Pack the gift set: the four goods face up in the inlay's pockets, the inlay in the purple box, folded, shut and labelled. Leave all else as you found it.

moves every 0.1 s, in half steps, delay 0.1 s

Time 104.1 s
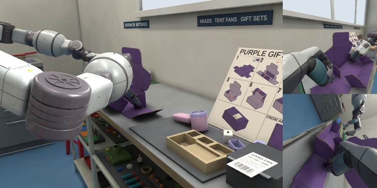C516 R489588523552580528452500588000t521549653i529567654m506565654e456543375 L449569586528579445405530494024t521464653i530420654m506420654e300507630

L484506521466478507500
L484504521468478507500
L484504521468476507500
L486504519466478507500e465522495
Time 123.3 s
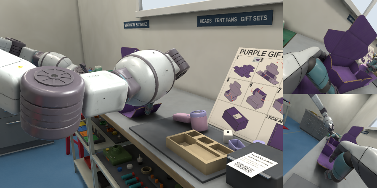C516 R497583493487596523454474585019t522530653i523586655m508554593e455539370 L463590565539547421410504457119t523518650i531370653m508376655e314530625

Rt499500500
R502500500500500500500
hold
Rt500503500i500497500
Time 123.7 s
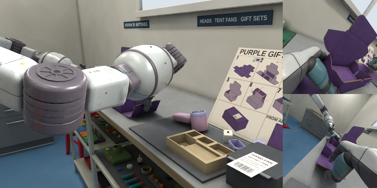C516 R497582494488597521453476585020t521530653i523586655m508554593e456538371 L463590565539547421410504457119t523518650i531370653m508376655e314530625

R500500500498500498500t500500501i500495500
R500500502496500498500t501500500
R500500502496500498500t500499500i500495500
R500500502496500498500i501495500
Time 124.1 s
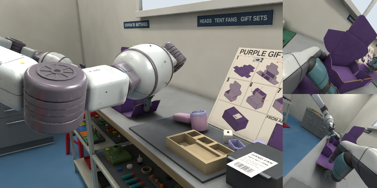C516 R497582495489597520453478585018t521530654i523581655m508554593e456537372 L463590565539547421410504457119t523518650i531370653m508376655e314530625

R500500502496500496500i501495500
R500500502496500496500i501495500
R500500502496500496500i500495500
R500498502496500498500i500495500
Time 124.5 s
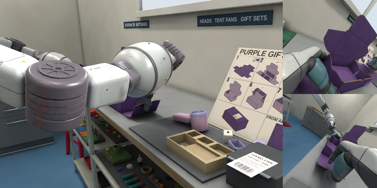C516 R497582495491598517453481586016t521529653i524576655m508554593e457537372 L463590565539547421410504457119t523518650i531370653m508376655e314530625

Ri500495500
Ri501495500
R502502500i501495500
Ri501495500
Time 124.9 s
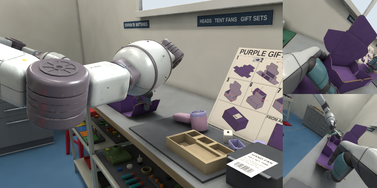C516 R497581495492598515453482586012t521529653i524570655m508554593e457536372 L463590565539547421410504457119t523518650i531370653m508376655e314530625

Rt500506499i500496498
Rt501516497i502488495m500500497
Rt502526493i504480490m500499496
Rt503529490i505477488
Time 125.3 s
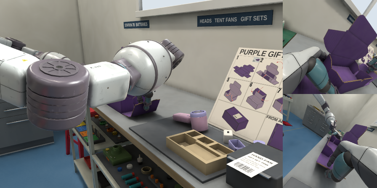C516 R497582495492598515453482586004t522534653i525563653m508554592e457536372 L463590565539547421410504457119t523518650i531370653m508376655e314530625

Rm500500496
Rt502524492i503478489m500500496
Rm500500496
Rt503525492i505476489m500500496
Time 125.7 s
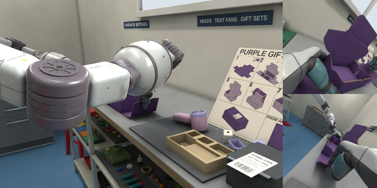C516 R497581495491598516453482586000t522541651i526559652m508554586e457536372 L463590565539547421410504457119t523518650i531370653m508376655e314530625

Rt503525491m500500496
R500502502498500498500t503524492i504478490m500500496
R491504517487500493500t503521493i504480491m501500497
R483506534475500486500t502519494i503482492m500501497
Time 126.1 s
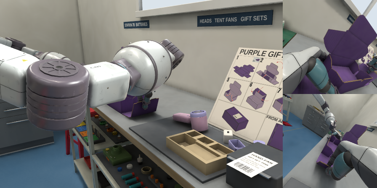C516 R497582495491598515453482586000t522541652i526559653m508554582e457536372 L463590565539547421410504457119t523518650i531370653m508376655e314530625

R478508544468500483500t502518494i503484493
R477508542470498482500i503486493m500502498
R483494532477498486500t502517495e522472542
R488474521483500489500t502516495
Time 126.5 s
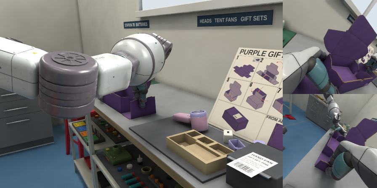C516 R493583502502600495452505588000t522541652i526558653m509556579e463531383 L463590565539547421410503457119t523518650i531370653m508376655e314530626

R491450517489500493500t502515496i503486494
R489442517494500497500
R488442523t502514496i503486494
R485446531t502513496
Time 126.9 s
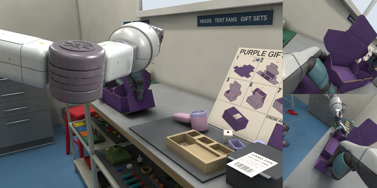C516 R491574505507599488453513587000t521541652i526559653m509556578e465527386 L463590565539547421410504457119t523518650i531370653m508376655e314530625

R479454540
R476462544e511482535
R483478532
hold
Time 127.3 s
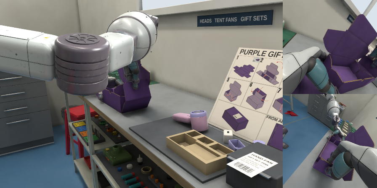C516 R488565512507599488453514587000t524541652i533559654m509556578e467524392 L463590565539547421410504457119t523518650i531370653m508376656e313530625

hold
R500500500
hold
R500500502t500508498i496488494
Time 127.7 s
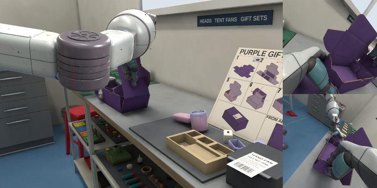C516 R487564513507599488453514587000t524541652i533559654m509556578e467523393 L463590565539547421410504457119t523518650i531370653m508376656e313530625

Rt500501500i499499500
Rt500499500i501501500
hold
Ri501501500
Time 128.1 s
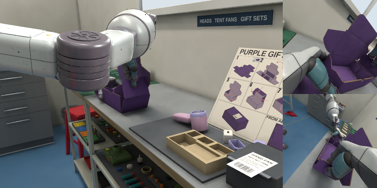C516 R487564514507599488453514587000t524539653i533560654m509556578e467523393 L463590565539547421410504457119t523518650i531370653m508376656e314530625

Rt500500499
Rt499496500i498511501m500499506
Rt498491500i495519501m500498509
Rt498488501i494519501m500499510
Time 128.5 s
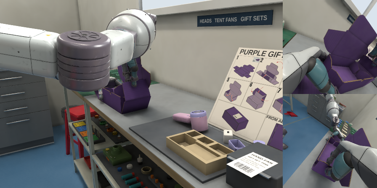C516 R487564514507599488453514587004t524536652i532565654m509555581e467523393 L463590565539547421410504457119t523518650i531370653m508376656e314530625

Rt497490500i493512500m500500508
Rt498493500m500500506
Rt498497500i496501500
Rt499500500
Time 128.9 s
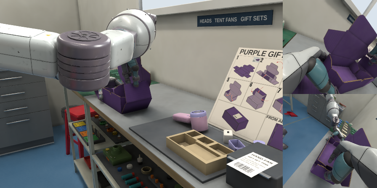C516 R487564514507599488453514587022t521525653i525581655m509554591e467523393 L463590565539547421410504457119t523518650i531370653m508376656e314530625

Rt499502500
Rt500503500
Rt500504500
hold
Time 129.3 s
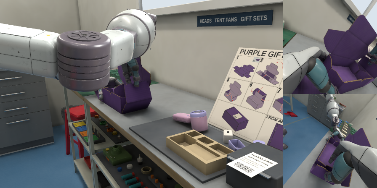C516 R487564514507599488453514587023t520525653i523581655m509554592e467523393 L463590565539547421410504457119t523518650i531370653m508376656e314530625

Rt501500500i500503500 Lt493482503i500523505
R509486487508500505500t501495500i499508500 Lt497492502i500511503m500506500
R519466466521500512500t501490500i499511500 Lt499500500i500499500m500500501
R533456443530500518500t501489500i499510500 Lt499500500m500499500
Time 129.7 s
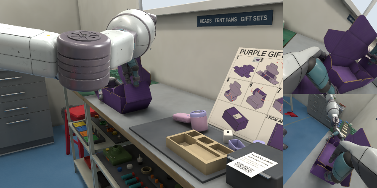C516 R487562512505600491452510587026t521524653i523586655m509554592e466523389 L463590565539547421410504457119t525519650i532370653m508376655e314530625

R537466433534500519500t500494500 Lt498500500i500499499m500499500
R542484426534500519500t500499500e469522420 Lt497492503i498505502m498497499
R544504422534500519500t500502500e468526424 Lt497483505i498509503m498500499
R547520420534500519500t500503500e464532431 L500502500500500498500t497475507i499511504m498503500
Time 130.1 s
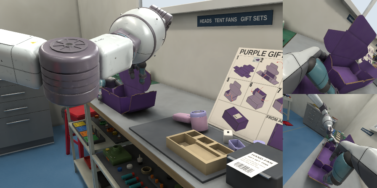C516 R494556500492599514453484587037t521517653i522594655m509554592e460528374 L463591564540547421410505457119t524523649i531368653m507374655e313531625

R546534422534500519500t500503500e465542445 Lt498476506i500511503
R544542426534500519500t500503500e466544457 Lt498479505m500503500
R541552432532500519500t500503500e469546468 Lt498480505m500501500
R534566445532500519500e472552482 Lt499480506
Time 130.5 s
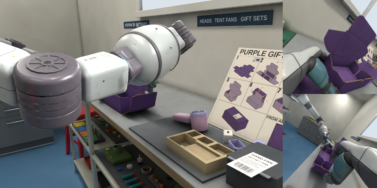C516 R502562486480591537456458580034t522520653i522594655m509554592e453536364 L463591565540547421410505457119t524520650i530368653m506377655e313531625

R523584460530500518500e476560498 Lt499481505i500509503m500499500
R503590492523500514500e481560514
R484578525517500511500e488552523 Lt499483505i499507502
R479552536e494536521 L500504500i499506502m500499500
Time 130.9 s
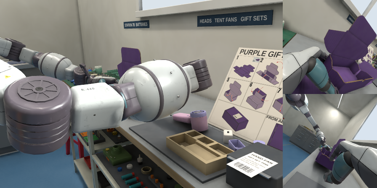C516 R505575480472581552462441571032t522521653i522594655m509554592e449545364 L463591565540547421410505457119t524521650i531369653m506376655e313531625

R486524521 Lt499483505i499507502
hold
R500498500500500500500
Lt498482505i500509503m500501500
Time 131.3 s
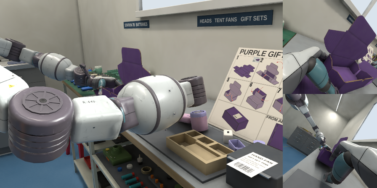C516 R502582484470578555463437568032t522521653i522594655m509554592e449549367 L463591565540547421410505457119t524521650i530368653m506376655e313531625

hold
hold
hold
hold
hold
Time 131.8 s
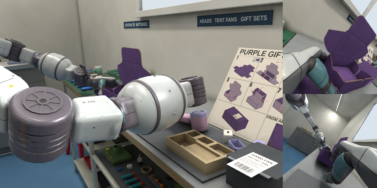C516 R502582484470578555463437568032t522521653i522594655m509554592e449549367 L463591565540547421410505457119t524520650i530368653m506376655e313531625

R490504519
R477508536 Lt498483505i500507502
R470510549
R472508547
R472506547502500500500e501510516 Lm500499500
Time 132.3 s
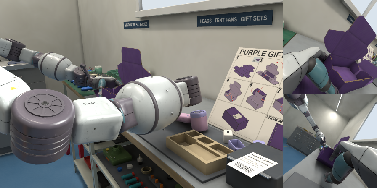C516 R499583490470578555463437568032t522521653i522594655m509554592e449551369 L463591565540547421410505457119t524521650i530368653m506376655e313531625

R472504547504500502500i499501499e503508516 Lt498483505i500507502
R475492542 Lt498484505i500506502
R477480540502500502500
R479468538498500498500i499503500
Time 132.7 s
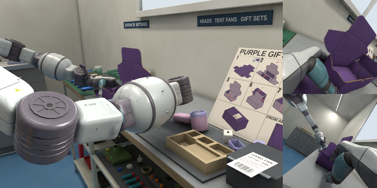C516 R493582500469576556463436567032t522522653i522592654m509554592e449553372 L463591565540547421410504457119t524521649i530368653m506376655e313531625

R477466538494500497500
R477472542485500491500
R474480546479500488500i499504501
R472490550473500484500i499506501e530456524
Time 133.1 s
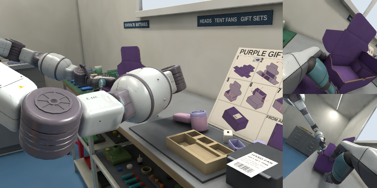C516 R490577507471580553462440570031t522522653i522591654m509554592e451551374 L463591565540547421410504457119t524521649i530368653m506376655e313531625

R470498553468500483500i498511501 Lt498484505i501505502
R468506555473500484500i497518502
R466510555477500486500i496527504 Lt500484505
R472520549481500490500i495535505 Lt500485505i501508503
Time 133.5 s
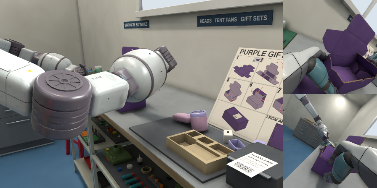C516 R485575515481592535456460580021t522522653i525571649m509554592e458541380 L462590566540547421410504457119t521521649i529367652m506376655e312532625

R475528540483500491500i494543506 Lt501484505i501510503
R480532530490500495500i493550506 Lt501482505i501511504m500501500
Ri491559506
R484532519i491564504 Lt502481506i502511504m500502500
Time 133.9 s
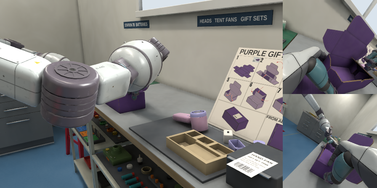C516 R484575518486595526454470584017t522522653i526564646m509554592e460539383 L462590566540547421410504457119t519520649i528367652m506375655e312532625

Ri491568503 Lt502480506i502514505m500503500
R484532521
Lt502480506i502513504m500502500
Lt502482506i502511504m500501500
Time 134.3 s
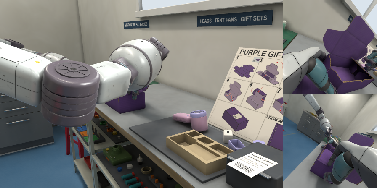C516 R484575518486596526454471584017t522522653i526565646m509554592e460539384 L462590566540547421410504457119t519521649i528366652m506376655e312532625

Lt502483505
Lm500501500
Lt502484505i502511504
Lt502483505
Ri490568503 Lt502482505i502512504
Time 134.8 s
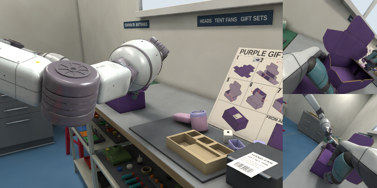C516 R484575518486596526454471584017t522522653i526565646m509554592e460539384 L462590566540547421410504457119t519520649i528367652m506375655e312532625

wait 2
Lt502481505i502512504m500502500
Lt502479505i502513504m500503500
Lt502479506
hold
Lt502479506
hold
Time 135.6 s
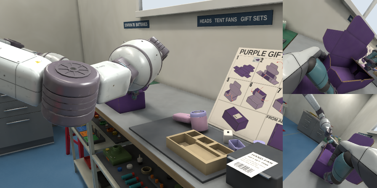C516 R484575518486596526454471584017t522522653i526565646m509554592e460539384 L462590566540547421410504457119t519520650i528368652m506375655e312532625

Lt502479506
hold
Lt502481506i502511504m500502501
hold
Lt502481506i502511504
Lt502482506i502512504
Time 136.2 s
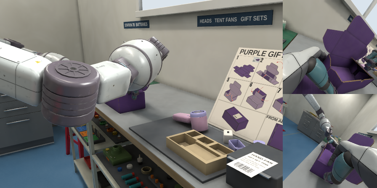C516 R484575518486596526454471584017t522522653i526565646m509554592e460539384 L462590566540547421410504457119t519521649i528366652m506376655e312532625

Li502511504m500501500
Lt502483506
hold
hold
Lt502483506
Li502510503
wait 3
Lt502484506i502510504m500499500
R486530519
R489524515 Li502509503
R493518509
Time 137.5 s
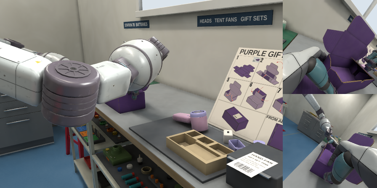C516 R484575518486596526454471584018t522522653i526565647m509554592e460539384 L462590567540547421410504457119t519522648i527366652m506375655e312532625

R496512504e500498496
R504510496i497524498 Lt501482506i501510504m500501500
R518488476508502503500i503476503 Lt499480506
R517488466515502507500i504467504
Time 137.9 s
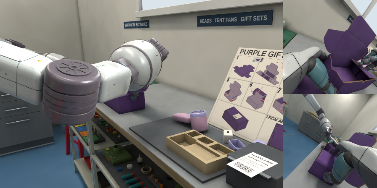C516 R484575518485595527454469583045t522522653i518620653m509554592e460538382 L462591565540547421410505457119t522522649i530368653m506376655e313531625

R519496460523502512500i503475502
R519500460527502516500i501488500 L502504500
R515502469528502518500 Lt498483505i499512504m500503500
R509500483525500514500 Lt498482505
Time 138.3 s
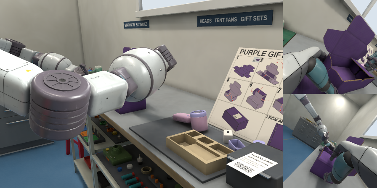C516 R487574511478589541458453578033t522522653i521595655m509554592e456543376 L463591565539547421410504457119t522519650i530366652m506375655e313531625

R500502500519500510500 Li499513504m501503500
R495502510513500509500e492518503 Li500512504m501501500
R495502510506500505500 Lt498483505i500510503
Lt497484504
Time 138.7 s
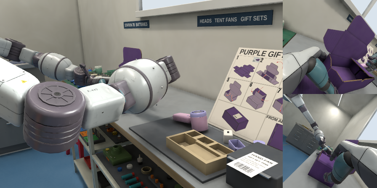C516 R487573512472581552462441572032t522522653i521595655m509554592e453549374 L463591565539547421410504458119t522520650i529367652m506376655e313531625

hold
hold
Lt497482504i499510503m501503500
Lt497480505i499512503m501504500
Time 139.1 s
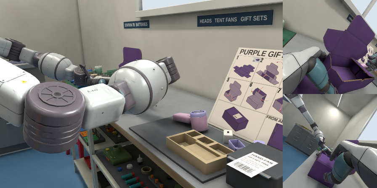C516 R487573512472581552462441571032t522522653i521595655m509554592e453549375 L463591564540547421410504457119t521519650i530368653m506375655e313531625

Lt497479505i499512504
Lm500504501
hold
Lt497481505m500503501
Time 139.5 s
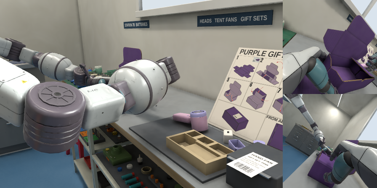C516 R487573512472581552462441571032t522522653i521595655m509554592e453549375 L463591565540547421410504457119t521519650i529367652m507376655e313531625

Li500513504
Lt496481505m501502500
Lt498490503i500506502m500501500
Lt500499501i499500500m500499500
Li499499500
Lt500499500i500499499m500498500
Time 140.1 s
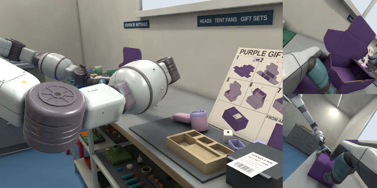C516 R487573512472581552462441571032t522522653i521595655m509554592e453549375 L463591565540547421410505457119t521522649i530367652m507377655e313531625

Lt499499500i500499499m500498500
hold
Lt499497500
L502500502
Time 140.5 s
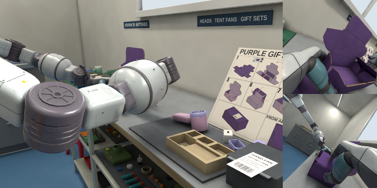C516 R487573512472581552462441571032t522522653i521594655m509554592e453549375 L463591564540547421410505457119t522524648i529363650m507373655e313532625

R493502509498502498500 Lt499497500
R482502522492504495500 Lt500495502i501505502m499498499
R478502526492504495500 Lt500491503i501507503m499500500
R487500517 Lt500487504i500511504m499502500
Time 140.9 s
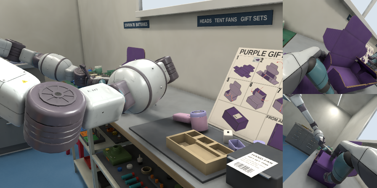C516 R485574514475583550462444574032t522522653i521594655m509554592e453548375 L463591565540547421410505457119t521522648i529363650m506372655e313532625

R496502504 Lt501484504i500512503m500505500
R500502500500500500500t500501500i500497500 Lt500490503i500509503
Rt500505499i501493499m500500498 Lt500494502i500506502
R500500500t500508499i501490499m500499496 Lt499497501i500503501
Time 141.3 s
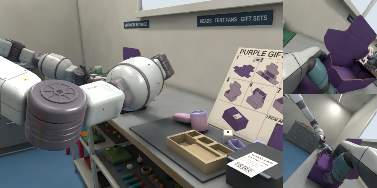C516 R484574515475584549462445575032t521522653i521594655m509554592e453548375 L463591565540547421410505457119t522515650i530369652m506373655e313532625

R500500500t501506499i501494499 Lt499498501i500502501m500500501
Ri500497500m500500496 Lt499499500i500501500m500499500
Rt500503500m500500496 Lt499500500i500499500
Rt500501501i500500501m500500496
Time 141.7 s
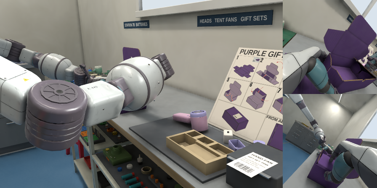C516 R484574515475584549462445575023t522527652i522586654m509554588e453548375 L463591565540547421410505457119t522517650i530367652m506373655e313532625

Rm500501498 Lt500499500m500501500
Rm500501500
Rt500502500i500499500m500501502 Lt500499500m500500501
Rm500500503
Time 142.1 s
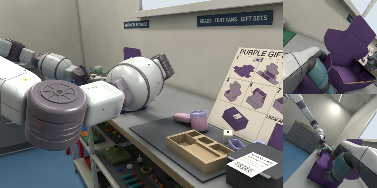C516 R484574515475584549462445575023t522527653i522586655m509554585e453548375 L463591565540547421410505457119t522519649i530365651m506372655e313532625

Rm500500504 Lt500498500i500504501m500502500
Rt500501500 L500498498t500494502i500506502
Rm500500502 Lt500493502i499507502
Rm500500502 Lt500490503i499507502m500503500
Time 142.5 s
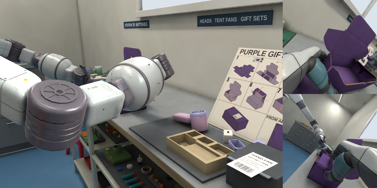C516 R484574515475584549462445575022t522528653i522586655m509554589e453548375 L463591565540547421410505457119t522519649i530366651m506372655e313532625

hold
Lt500495501i500504501
L500500500t500498500i500503501
Lt500499500i500502501m500502501
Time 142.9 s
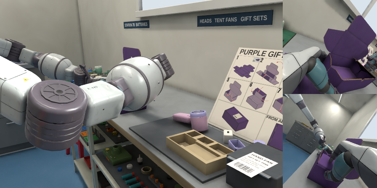C516 R484574515475584549462445575022t522528653i522586655m509554590e453548375 L463591564540547421410505457119t522514651i529368652m506373655e313532625

Lt500499500i500501500m500501500
Lt500499500i500501500m500499500
Lt500499500i500501500
Rm499500501 Lt500501500i500499500m500499500
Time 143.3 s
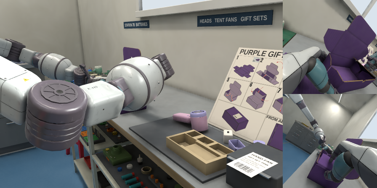C516 R484574515475584549462445575022t522528653i522586655m509554591e453548375 L463591564540547421410505457119t522516650i529367651m506371654e313532625

R495504510492500495500
R490506521481502490500
R486508527473502486500e526460522 Lt500498500
R486510525471502486500e528456524 Li500503500
